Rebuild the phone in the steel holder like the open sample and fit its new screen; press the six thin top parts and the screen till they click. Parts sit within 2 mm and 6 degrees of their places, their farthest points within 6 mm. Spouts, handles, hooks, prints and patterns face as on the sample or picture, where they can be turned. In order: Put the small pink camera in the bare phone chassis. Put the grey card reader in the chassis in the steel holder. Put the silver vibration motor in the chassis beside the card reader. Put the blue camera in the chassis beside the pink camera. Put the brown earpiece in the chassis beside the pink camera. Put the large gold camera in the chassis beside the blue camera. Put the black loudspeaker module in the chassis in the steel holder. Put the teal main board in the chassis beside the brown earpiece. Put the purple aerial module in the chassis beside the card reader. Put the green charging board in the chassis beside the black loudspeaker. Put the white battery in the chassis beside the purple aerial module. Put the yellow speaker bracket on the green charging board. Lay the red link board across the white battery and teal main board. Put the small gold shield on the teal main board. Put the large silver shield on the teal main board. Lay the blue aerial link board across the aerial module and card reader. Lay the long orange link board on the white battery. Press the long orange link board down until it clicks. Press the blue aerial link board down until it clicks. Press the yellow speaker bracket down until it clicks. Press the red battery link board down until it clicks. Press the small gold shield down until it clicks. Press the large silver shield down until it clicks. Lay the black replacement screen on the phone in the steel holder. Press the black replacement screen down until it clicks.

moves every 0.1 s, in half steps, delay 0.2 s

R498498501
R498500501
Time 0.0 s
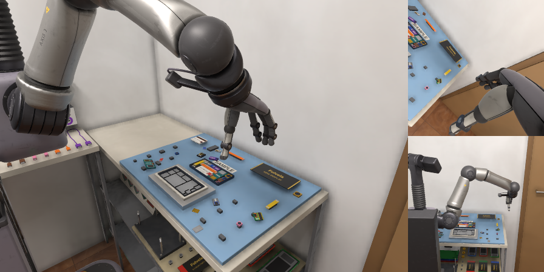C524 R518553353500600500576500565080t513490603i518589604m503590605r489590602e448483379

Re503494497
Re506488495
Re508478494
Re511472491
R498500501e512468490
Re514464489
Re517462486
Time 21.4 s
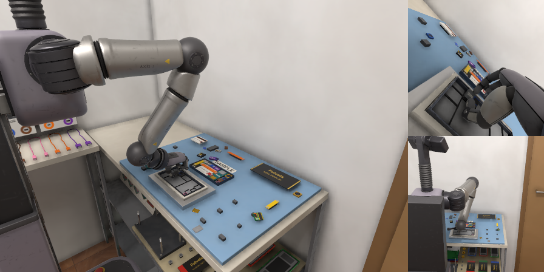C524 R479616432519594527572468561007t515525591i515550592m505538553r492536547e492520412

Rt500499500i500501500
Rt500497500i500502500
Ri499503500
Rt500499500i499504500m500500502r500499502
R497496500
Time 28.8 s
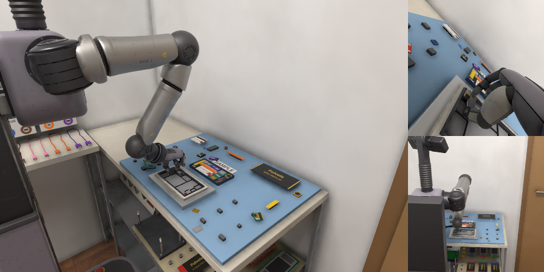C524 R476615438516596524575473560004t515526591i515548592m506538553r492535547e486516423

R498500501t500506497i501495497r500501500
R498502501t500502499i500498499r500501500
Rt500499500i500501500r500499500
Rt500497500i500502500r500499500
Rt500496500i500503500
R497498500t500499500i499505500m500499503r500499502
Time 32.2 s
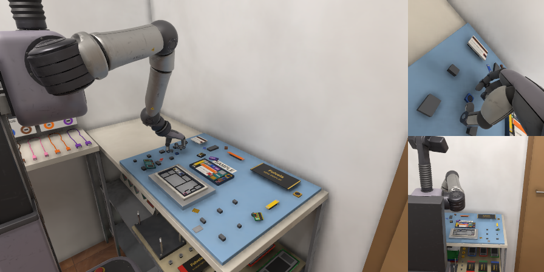C524 R470619478500600500587500548016t514519591i514559591m506537562r492534555e471509438

R499516498
Ri500495500
R500504500t500502500
Ri500495501
Rt500503500i501495500
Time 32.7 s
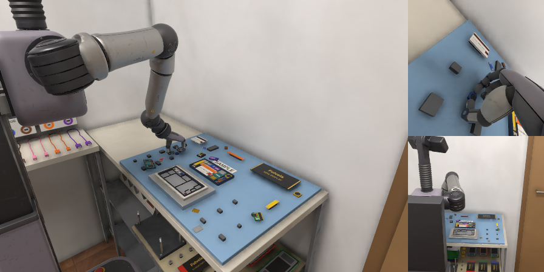C524 R471621477500600500588500547008t515524591i515553591m506537562r492534555e471511438

Rt500503500i501495500
Rt500503500i501495500
R497496500t500500499i500498499
R497482500t500503497i500496497m500500499r500500498
R499464498t501506496i501494495m500500497
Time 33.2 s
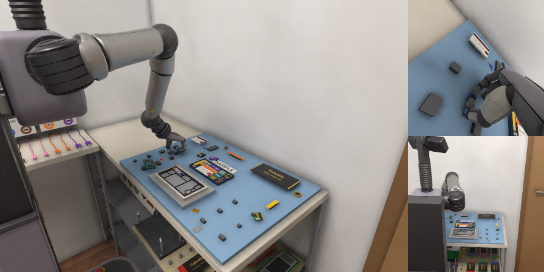C524 R471621477500600501588500547004t515526592i516549593m506537562r492534555e471511438

R504454492r500500497
R508454475t501508497i502493497m500500497
R518464441502496499500i501493497m500500497r500500498e531462462
R530474402505492496500r500500498e548468445
R543486363506488495500e565478425
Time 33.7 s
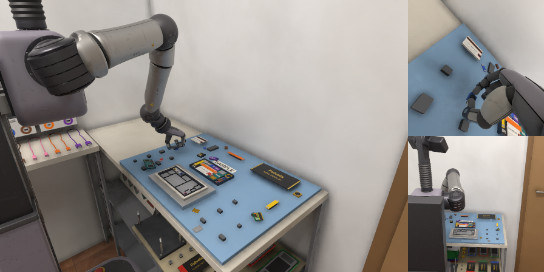C524 R471614475500600501588500547004t515525591i516548592m506537558r492534552e471505437

R549492337506486495500m500500497r500500498e572488409
R552496322506484495500e575496393
R551498317506484495500r500500498
R550500319508484494500m500501498r500501498
R548500323508486494500
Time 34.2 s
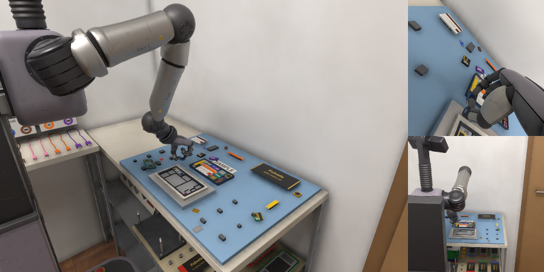C524 R481612445504600505583494555004t515525591i515548592m506537554r492534550e484501421

R540502345506488495500
R530504374505490496500
R519506417503492497500r500501499
R510506453
hold
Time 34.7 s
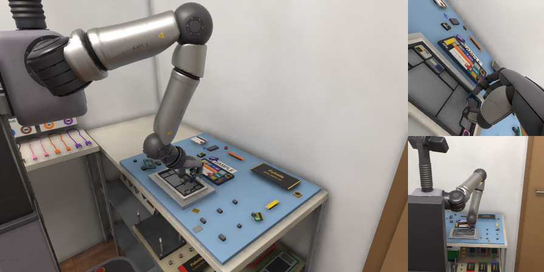C524 R491613413507599510578488561005t515525591i515548592m506538553r492535548e494502397

hold
hold
hold
R500502500498500501500
R501506502497500503500
R500512503
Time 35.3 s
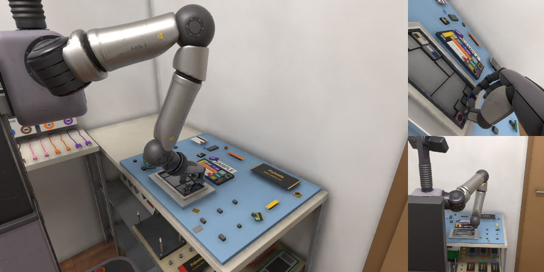C524 R491613409507599511577488563005t515525591i515548592m506538553r492536547e495504393

R498514501
R498512501498500501500
R498508501
R498504501
hold
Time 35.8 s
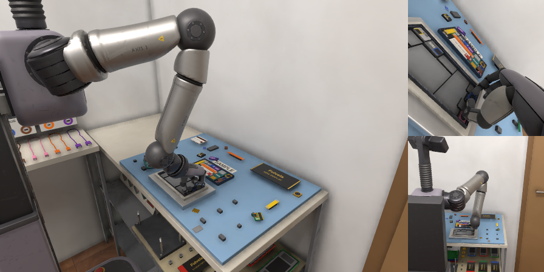C524 R492616409505599509577490563005t515525591i515548592m506538553r492536547e495505394

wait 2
Rt500504498i501496498
R498500501t500501500i500499500
Rt500498500i500502500
Rt500497500i500503500
R497500500t500496500i500504500
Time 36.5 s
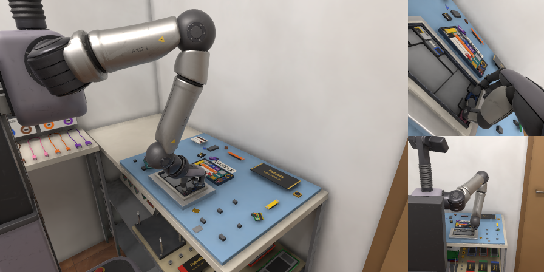C524 R492616409505599509577490563005t515525591i515548592m506538553r492536547e495506394

Rt500501500i499504500m500499504r500499503
R497496500m500500505r500498505
R498492501m500500505r500498505
R498486501m500500505r500499505
R498484501m500499504
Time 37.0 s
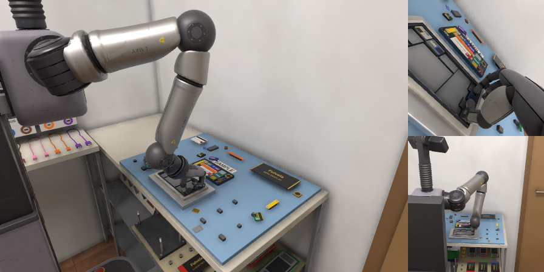C524 R491616409505599509577490563008t515524591i515553592m506537557r492534550e495506394

R498484501m500499504r500500503
R498488501
hold
hold
hold
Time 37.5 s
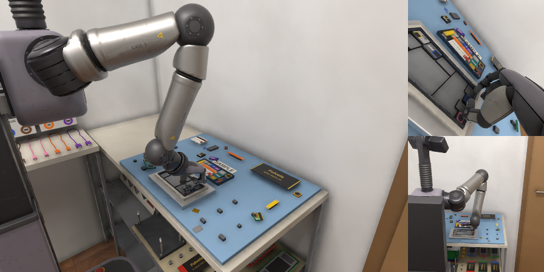C524 R491614409505599509577490563007t515525591i515554592m506536562r492534555e495503394

hold
R502494509t499492500i499508499
R508490525t499491500
R520490559498500501500i499507499
R534492597497500503500
R549494631
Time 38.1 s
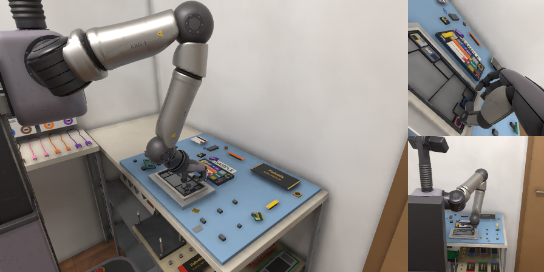C524 R492613411505599509577490563017t514518591i514560591m506536562r492534555e494502395

R557496656494500502500
R561498670494500502500
R562498678495500504500
R560498679495500504500
R560496679495500504500
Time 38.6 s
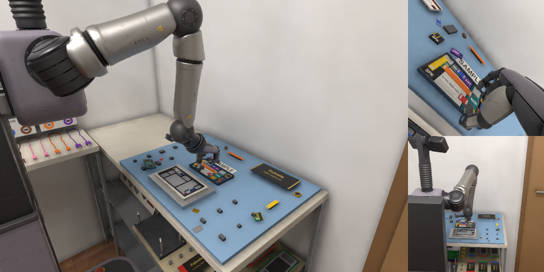C524 R504612439504600505577494563020t514516591i514562591m506536562r492534555e489497410

R560496679495500504500
R556496674495496504500
R544496653497478503500
R530496623498458501500
R520502580498428501500
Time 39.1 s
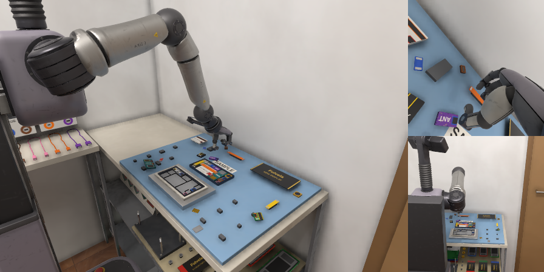C524 R517613475500600501577499564020t514516591i514562591m506536562r492534555e478503430

R517506546500408500500
R520516517502404499500
R524524501503414495500
R522528492503440495500
R515528490502466496500
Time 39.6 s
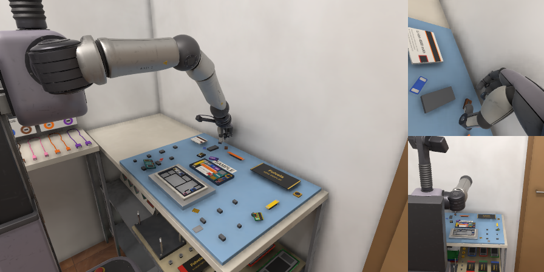C524 R519615490498600499533502594020t514516591i514562591m506536562r492534555e487518422

R505518493502484499500
hold
hold
hold
hold
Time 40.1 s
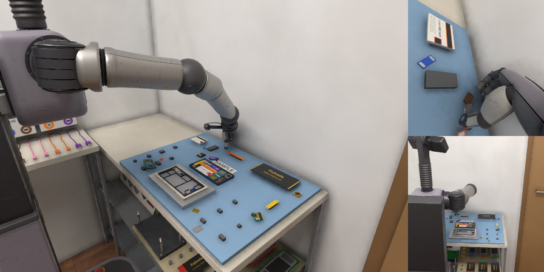C524 R522619489500600500512500599020t514516591i514562591m506536562r492534555e490532414

R499506498t500505499i500496500
R499514498
R499514498i501495501
R498510501t501503500i501495500
Ri501495500
Ri500495500
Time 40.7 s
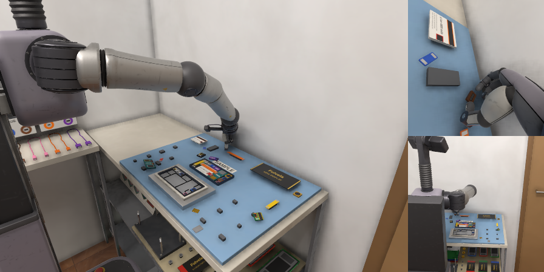C524 R522621489500600500512500599014t514520590i514558591m506536562r492534555e489534414

R497498500t500502500i500495500
Rt500503500i500495500
Ri500499500
R497494500t500501499i501498499
R497478500t500503498i501496497m500500498r500500498
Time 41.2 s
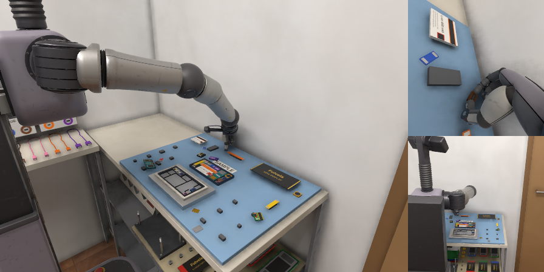C524 R522622489500600500512500599008t515523591i515552592m506536562r492534555e489535414

R499458498m500500497
R495446491499498498500t500505498i500494497r500500497
R488446476499494498500t500505498i501493497m500500497
R474458441495484497500t500506497m500500497r500500498
R458468405492472496500i501492497r500500498
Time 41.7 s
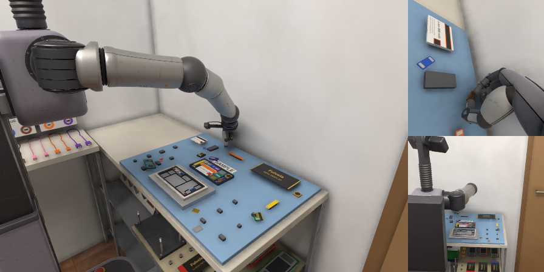C524 R522617488500600500512500599008t515524591i515552592m506536560r492534553e491529413

R441480367488462495500m500500497r500500498
R428488341485456494500
R421494326483452496500m500500497r500500498
R418496323482450497500
R419498321480448498500
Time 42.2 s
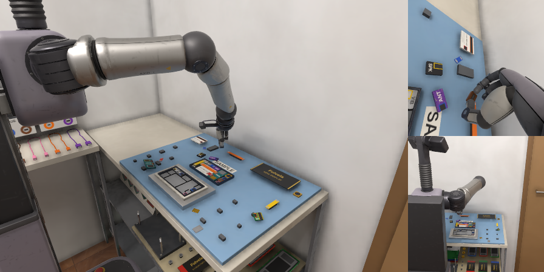C524 R514611468504600494493506600008t515524591i515552592m506536556r492534550e496515398

R419498321479448499500m500501499r500501498
R420498322479450499500
R422500328479452499500
R430506350480458501500
R442510377483464501500m500501499r500501499
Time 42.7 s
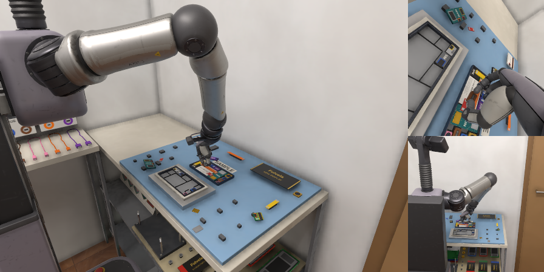C524 R498610431511598484459519589008t515524591i515552592m506537553r492535548e495504375

R462514417488476502500
R479514453493486501500
R489510478496494501500
R496506493
hold
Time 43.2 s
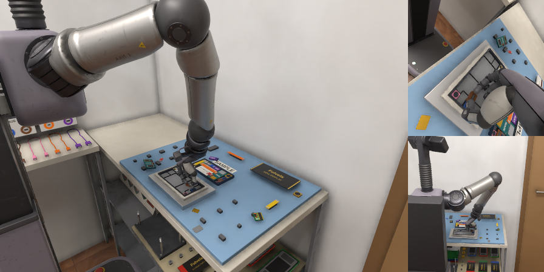C524 R487612408515596477440527576009t515524591i515552592m506538552r492536547e492500365

hold
hold
R500502500498502501500
R501506502497502503500
R501510502
R500512500
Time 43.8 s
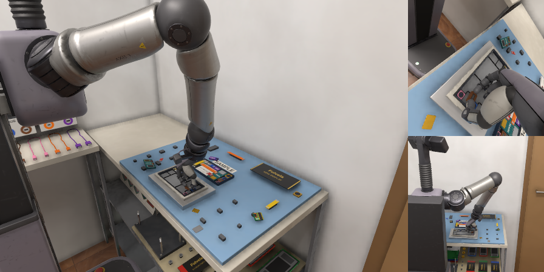C524 R487613407514596476440528575009t515524591i515552592m506538552r492536547e492501365

R500510500
R498508501
hold
hold
hold
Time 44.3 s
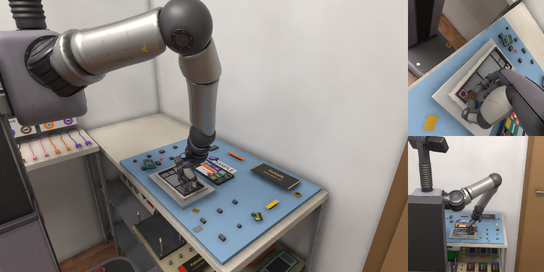C524 R488616406513596475440528575009t515524591i515552592m506538552r492536547e493503366

R498500501t500505498i501494497
R497502500t500502499i500498499
Rt500499500i500501500
Rt500498500i500502500
R498500501t500497500i500503500
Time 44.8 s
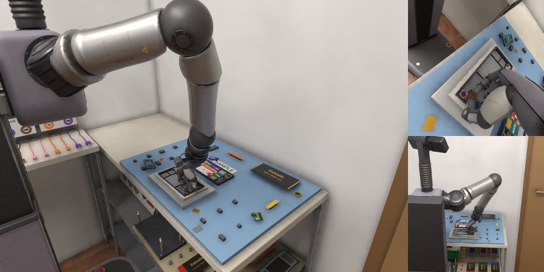C524 R487616407513596475440528575009t515524591i515552592m506538552r492536547e493503366

Rt500498500
R498496501t500501500i500503500m500499503r500499503
R498492501t500501500m500499505r500498505
R498486501r500498505
R498484501i500500499m500500505r500499505
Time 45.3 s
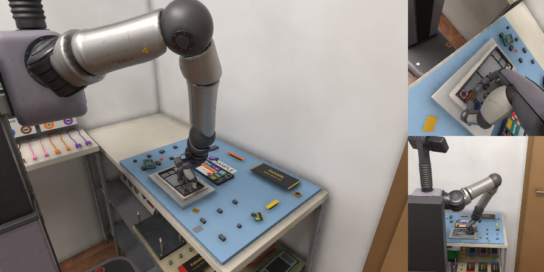C524 R487616407513596475440528575012t515522591i515556592m506538554r492535548e493503366

R500484500m499500505r500500504
R500488500
Rm500500503r500500502
hold
hold
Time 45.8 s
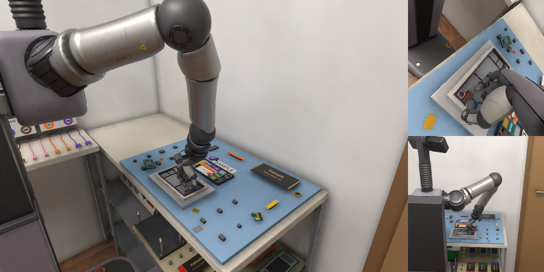C524 R488614406513596475440528575012t514522591i515556591m505537561r492534555e493501365

hold
R507492502501506502500t499494500i499506500
R523484502504514499500
R558482501509532495500
R597484500515550493500
R633490501519570492500
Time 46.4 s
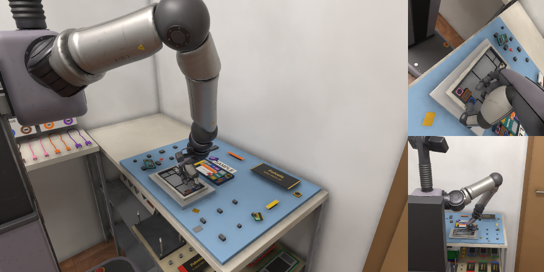C524 R490612407512596476443527578019t514517591i514561591m506537562r492534555e492501364

R660494502521584491500
R675496501524592491500
R680498501522594492500
R682498500520596493500
R682500500520598496500
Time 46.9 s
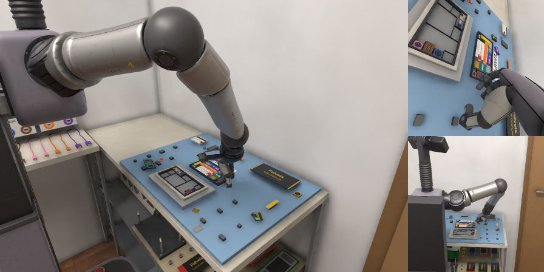C524 R519611407507599484493516598020t514516591i514562591m506537562r492534555e490507353

R682506503520598496500
R676514502519594497500
R654528504516584500500
R624538506511568501500
R580540506508546501500
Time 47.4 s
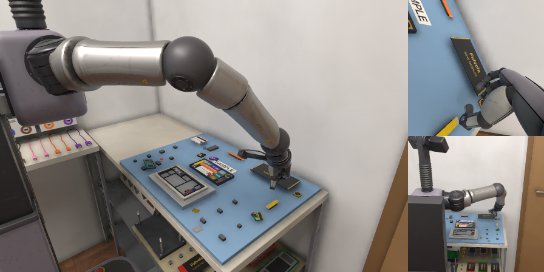C524 R556612407501600495557503582020t514516591i514562591m506537562r492534555e494518361

R542536507506526501500
R515524506
hold
hold
hold
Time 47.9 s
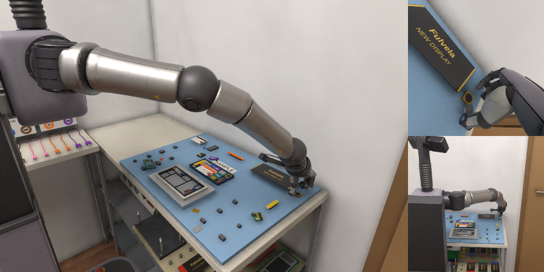C524 R570619407499600500577501564020t514516591i514562591m506537562r492534555e496531374

hold
hold
hold
R496498501
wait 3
R497504500t500505500i500496500
R497510500t501505500i501495500
R497512500
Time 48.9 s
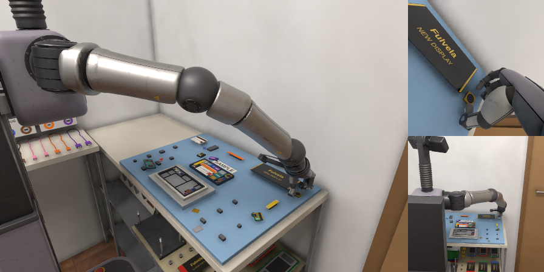C524 R570619408499600500577500564020t514516591i514562591m506537562r492534555e496532374

R497508500t501503500i501495500
Ri500495500
Ri500495500
Rt500502499i500495500
Rt500503499i501495500
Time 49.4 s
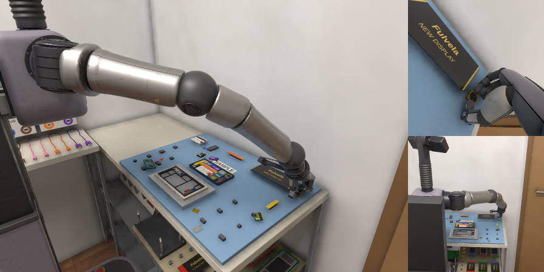C524 R570621407499600500577500564011t515522591i515554591m506537562r492534555e496534375

Rt500504500i501495500
R498496501t500501499i500498499
R498478501t500504498i500496497m500500498r500501498
R497458503499502498500t500506497i501494496m500500497r500500497
R490446500499506498500
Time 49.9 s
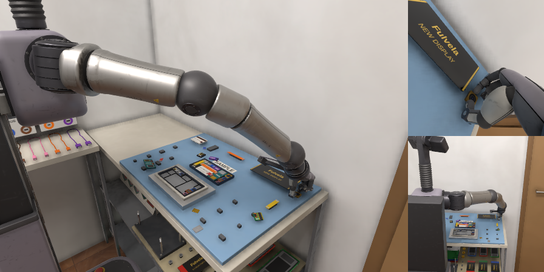C524 R570621407499600500577500564009t515523591i515551592m506537562r492534555e496534375

R476448502499512498500t500507497i501492496m500500497r500500498
R447460508497528497500m500500497r500500498
R418470511495544494500r500500498
R386480509494566489500
R362484500491582486500m500500497r500500498
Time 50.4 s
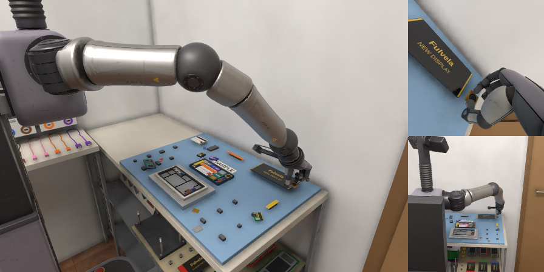C524 R565613409501600499582500557008t515523591i515552592m506537558r492534551e497520372

R346488490492596484500
R339492488491600479500
R333496490492602478500t501507497m500500498r500501498
R330498496494600477500
R327502501496598477500
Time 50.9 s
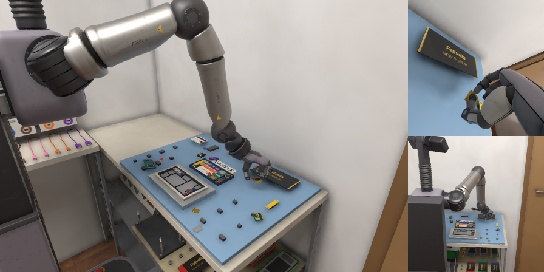C524 R537610411509599494600491500008t515523591i515552592m506537554r492534549e492498399

R325502505498596476500
R339508506499588480500m500501499r500501499
R362512506500574482500
R399516506501552489500
R437520506502532493500
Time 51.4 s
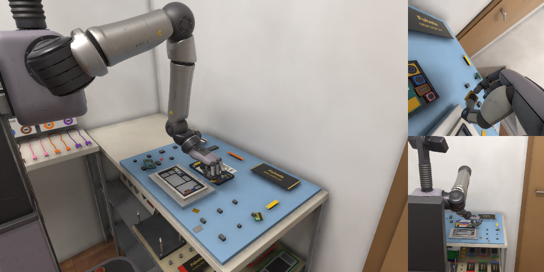C524 R505610411519597484575475439008t515523591i515551592m506538553r492535547e484500421

R468514506
hold
hold
R496502501
hold
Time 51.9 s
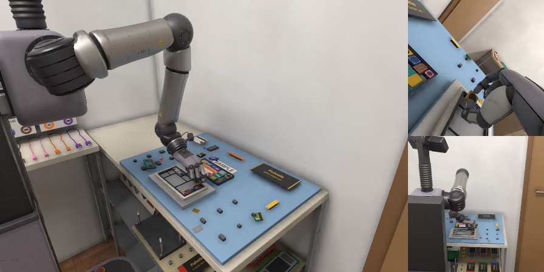C524 R495612412521596481561472426009t515523591i515551592m506538552r492536547e482506425

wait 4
R500500500
hold
hold
hold
R500500500500494500500
R500504500502490499500
R500510500
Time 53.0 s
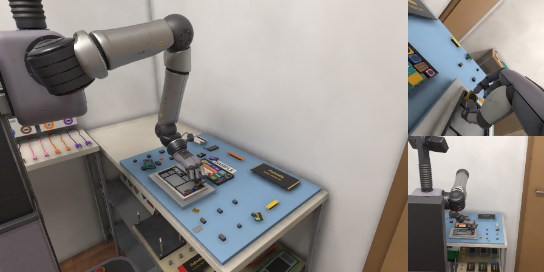C524 R495613412520596481561473426009t515523591i515551592m506538552r492536547e482506425

R498512501
R497512500499498498500
R497508500
hold
hold
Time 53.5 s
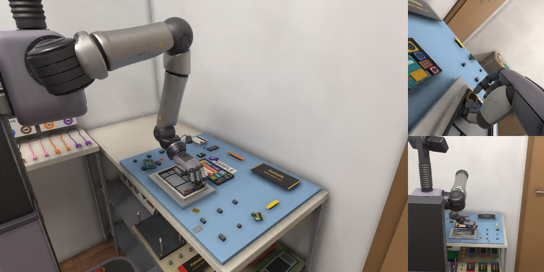C524 R495615412522596483564473428009t515523591i515551592m506538552r492536547e482508426

hold
R500500500t499506497i501494498
R500502500t500502499i501498499
Rt500499500i500501500
R498502501t500497500i500502500
Ri499503500
